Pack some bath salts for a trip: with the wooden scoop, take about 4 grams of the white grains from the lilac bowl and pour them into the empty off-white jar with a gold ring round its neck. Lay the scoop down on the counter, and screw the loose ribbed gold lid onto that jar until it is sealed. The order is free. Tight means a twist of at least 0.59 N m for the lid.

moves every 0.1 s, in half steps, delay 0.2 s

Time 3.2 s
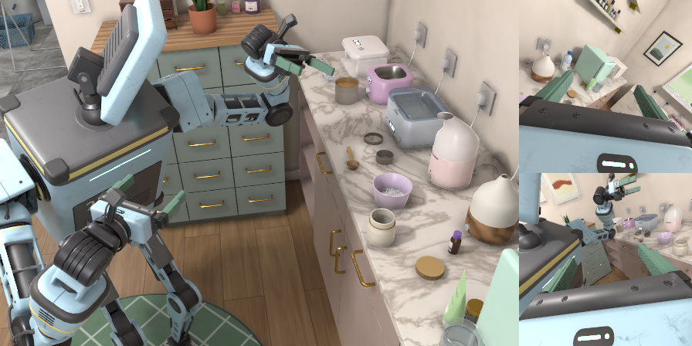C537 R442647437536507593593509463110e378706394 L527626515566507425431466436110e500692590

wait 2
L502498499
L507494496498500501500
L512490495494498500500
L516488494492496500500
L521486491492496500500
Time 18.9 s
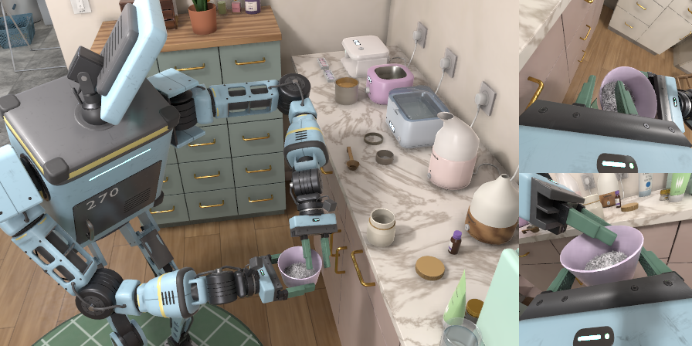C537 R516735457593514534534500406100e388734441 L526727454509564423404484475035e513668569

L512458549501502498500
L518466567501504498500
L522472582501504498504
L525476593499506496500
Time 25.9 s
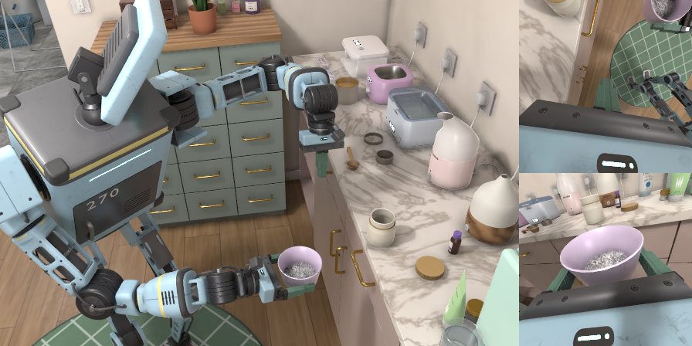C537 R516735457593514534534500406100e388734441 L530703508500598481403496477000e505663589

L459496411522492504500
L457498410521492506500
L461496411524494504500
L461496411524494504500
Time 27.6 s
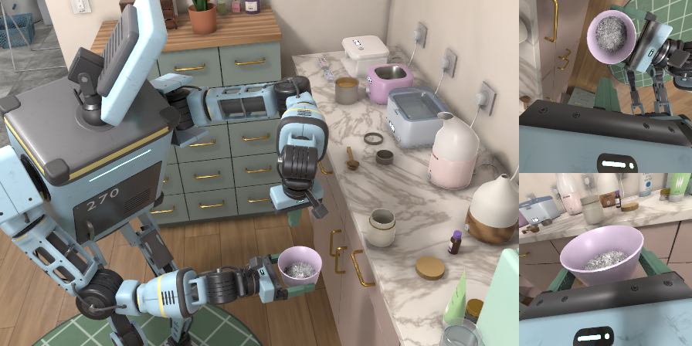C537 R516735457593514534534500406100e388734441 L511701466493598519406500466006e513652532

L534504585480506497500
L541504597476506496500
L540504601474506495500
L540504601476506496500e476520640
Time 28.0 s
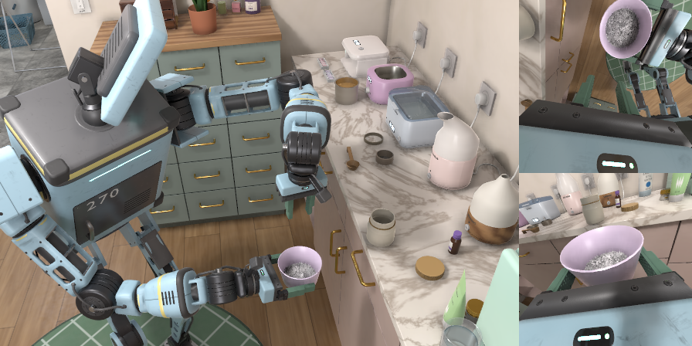C537 R516735457593514534534500406100e388734441 L518702482496600505405498470040e515655555

L542504602476506496500e461520634
L540504599476508496500
L540504601476508496500
L542504602476506496500
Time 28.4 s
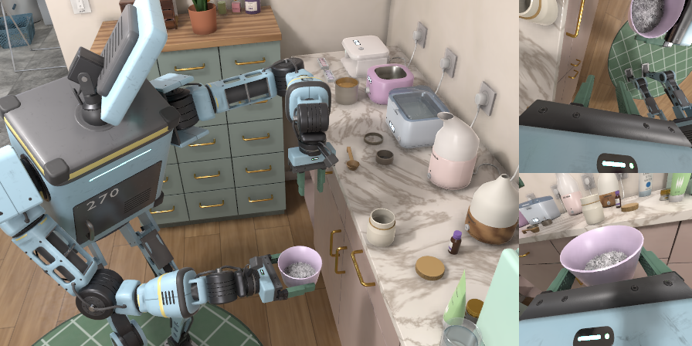C537 R516735457593514534534500406100e388734441 L525703501499599489403496474040e507660584

L542504602474506495500
L540510599474506495500
L540514599476506496500
L541518597476506496500e433524559
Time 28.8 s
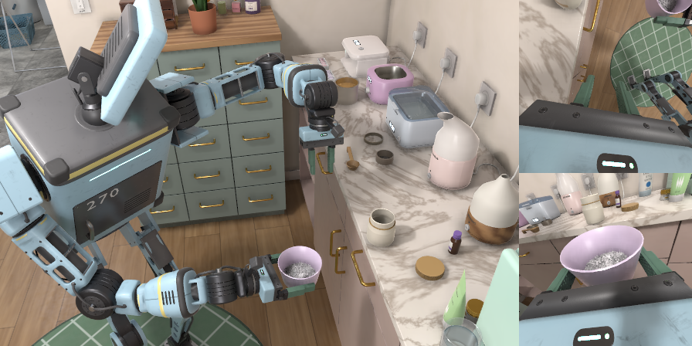C537 R516735457593514534534500406100e388734441 L534704524502596471402496480040e492665606

Re501502504 L539522597476506496500e438526548
L538524599477506494500e445524537
L541524597475508493500e458518526
L538528599476508496500e471516517
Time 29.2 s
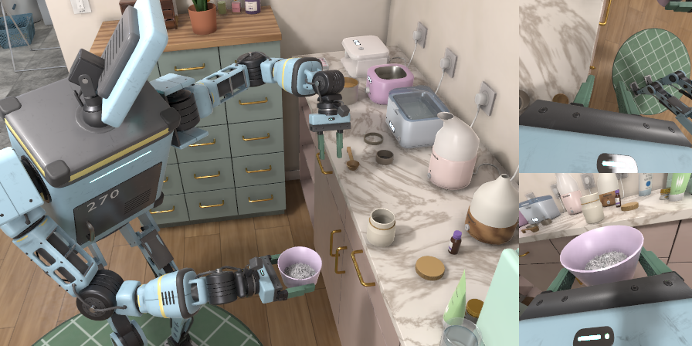C537 R516734457593514534534500406100e388734442 L543709548503588452401496486040e479670617

L538524599476506496500e483516508
L540524599476506496500e494516500
L539524597477508494500e513514491
L535524590479506494500
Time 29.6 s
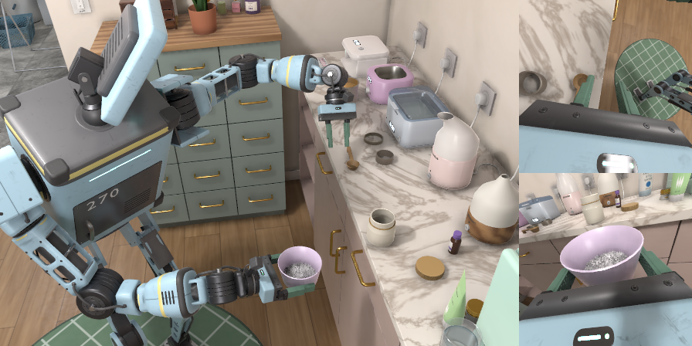C537 R516735457593514534534500406100e388734442 L550714567503578438400497491040e475674619

L533520581481506495500
L526516567485504496500
L519510546490502497500
L509506527494502498500
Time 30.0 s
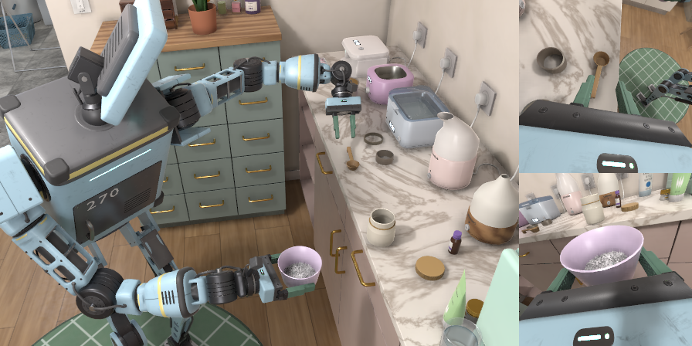C537 R516735457593514534534500406100e388734442 L558719587502566425400499496040e482674614

L505502512
hold
hold
L500502500
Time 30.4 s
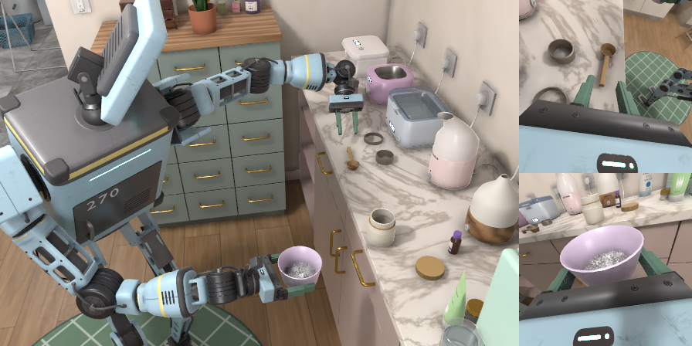C537 R516735457593514534534500406100e388734442 L559720590502564423400500497040e485673612

L501506496
L501514490
L501526480
L501536473
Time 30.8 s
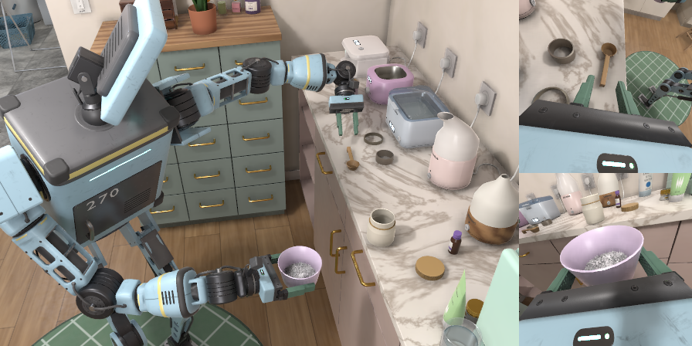C537 R516735457593514534534500406100e388734442 L560721589502564423400500497040e485674612

L501538471
L501536473
L501528480
L500522484
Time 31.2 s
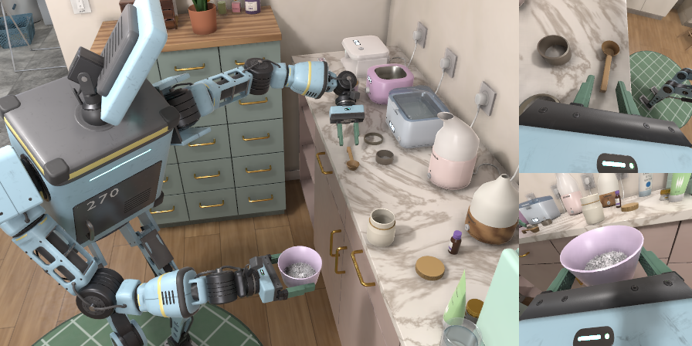C537 R516735457593514534534500406100e388734442 L560730583502564423400500497040e486674611

L501514488
L500508494
L501504498
hold
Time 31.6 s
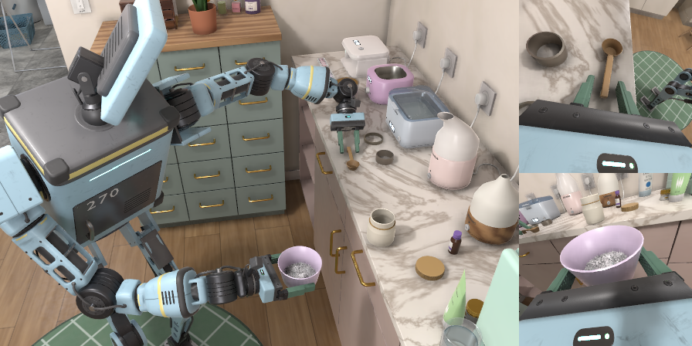C537 R516735457593514534534500406100e388734442 L560733581502564423400500497040e487674610

L500500500
hold
L500500500500502500493
hold
L500500500500500500493
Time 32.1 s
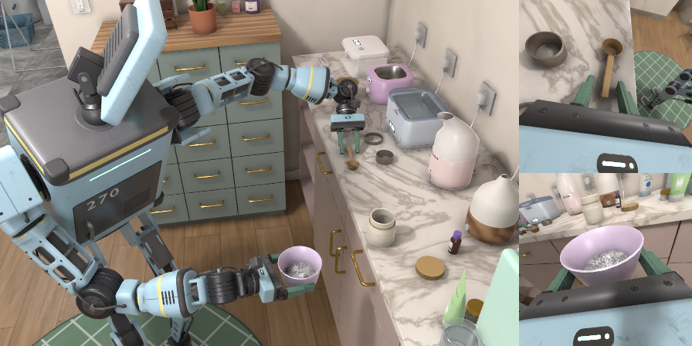C537 R516735457593514534534500406100e388734442 L560733581502564423400500498039e487674610

L500500500500500500493
hold
L500500500500500500493
hold
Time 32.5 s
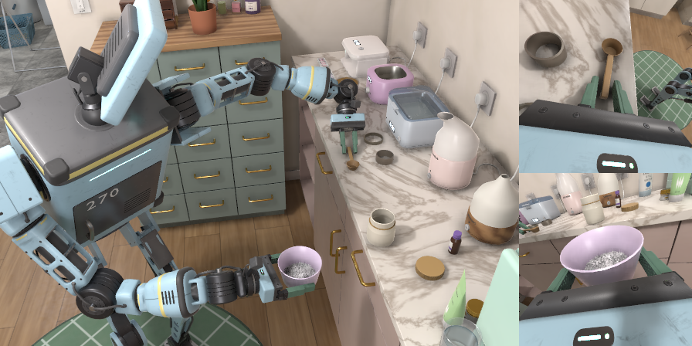C537 R516735457593514534534500406100e388734442 L560733581501564423400500498019e487674610

L500500500500500500493
hold
L500500500500500500496
hold
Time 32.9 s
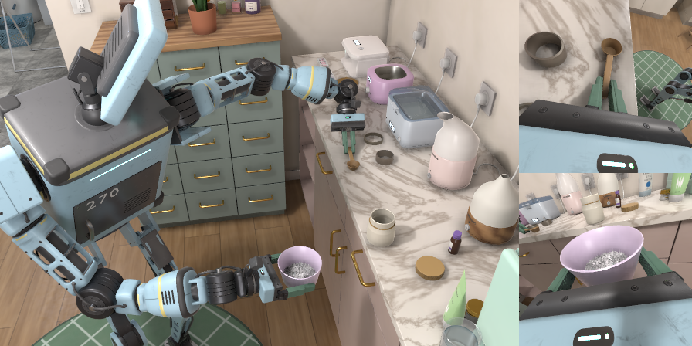C537 R516735457593514534534500406100e388734442 L560733581501564423400500498012e487674610

L500500500500500500496
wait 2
L498490499
L499476498
L495456495502500501500
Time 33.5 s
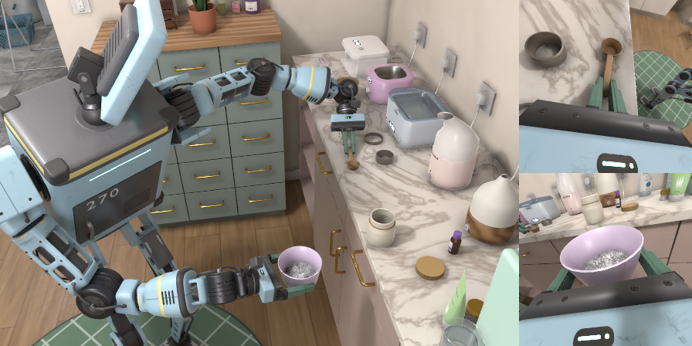C537 R516735457593514534534500406100e388734442 L560731581501564423400500498011e487674610

L493442486504498501500
L486444467510498503500
L478452449514496504500
L471460430518496503500
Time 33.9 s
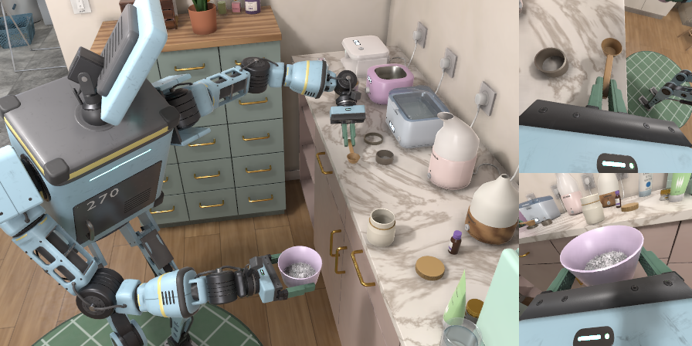C537 R516735457593514534534500406100e388734442 L559722577502567426400499497011e482673614

L465468419520494503500
L463472414522494504500e490492508
L461472413524494504500e502490501
L463472414523494506500e515488491
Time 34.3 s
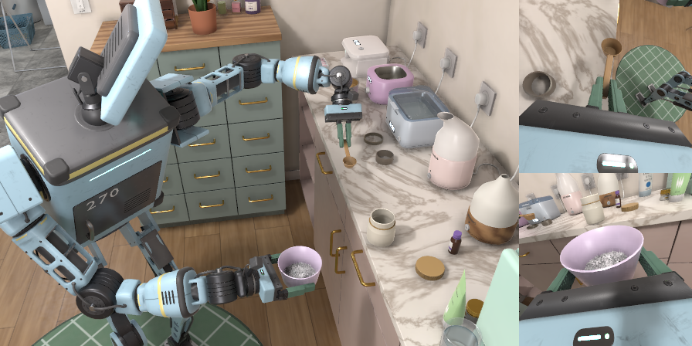C537 R516735457593514534534500406100e388734442 L552714561503578437400498492011e477671618

L461472411521494506500e529486483
L463472414521494506500e535486476
L463472414524494504500e544486466
L463472414524492504500
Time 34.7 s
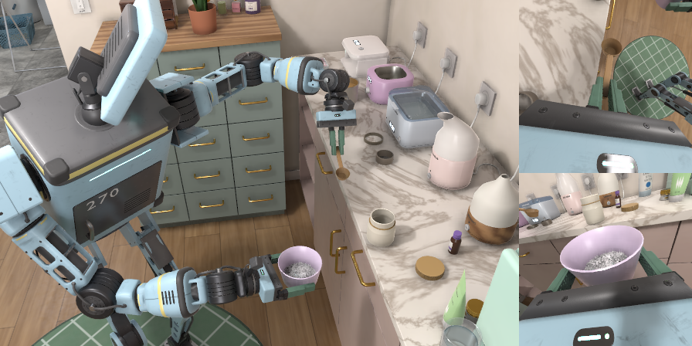C537 R516735457593514534534500406100e388734442 L543707539503589454401496487011e482669614

L461472413523492506500
L460474415523494506500
L461478413524494504500
L461486413522494504500
